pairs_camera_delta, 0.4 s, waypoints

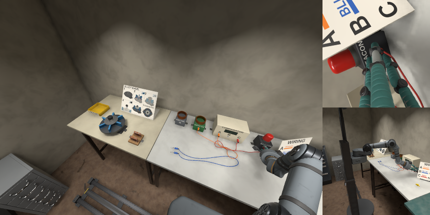R 806 323 834, 58 -4 82, 16 99 -7, 26. Base. Camera 842, 0 -77 -64

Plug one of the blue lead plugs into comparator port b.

position x=-83 y=-21 z=-43 rotation rx=-2.0 ry=-11.5 rz=-4.6 | base forward=+0 left=+0 turn_left=+0.0
